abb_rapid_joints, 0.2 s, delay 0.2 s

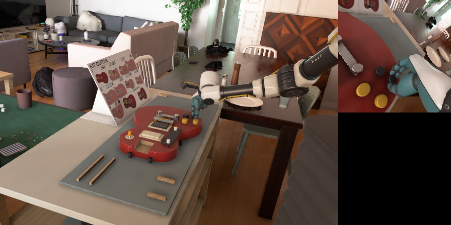R joints -2 50 66 14 -63 84, 306 -707 71, 0 0 -100, 4 -100 0, 18, tips 15 30 124, 24 64 126, 6 63 126, -9 40 62, -21 39 56. Torso joints 444. Base. Camera 518 515 604, -7 -92 -40, -100 3 9
MoveAbsJ [-2.3,49.6,65.6,13.9,-62.7,83.7], vmax, fine, tool0;
g_MoveTo 18.3;
Set_thumb [15.0,30.3,124.4];
Set_index [23.7,64.0,125.7];
Set_middle [5.8,63.0,125.9];
Set_ring [-9.5,40.1,62.0];
Set_little [-21.1,39.2,55.7];
Set_torso [444.1];
Set_base [0.0,0.0,0.0];

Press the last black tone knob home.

MoveAbsJ [-2.8,50.3,66.7,14.5,-63.4,84.1], vmax, fine, tool0;
g_MoveTo 3.4;
Set_thumb [15.3,35.4,123.1];
Set_index [23.3,60.6,125.3];
Set_middle [5.7,59.9,124.6];
Set_ring [-10.0,40.5,60.0];
Set_little [-21.0,40.1,54.1];
Set_base [-0.1,0.0,0.0];
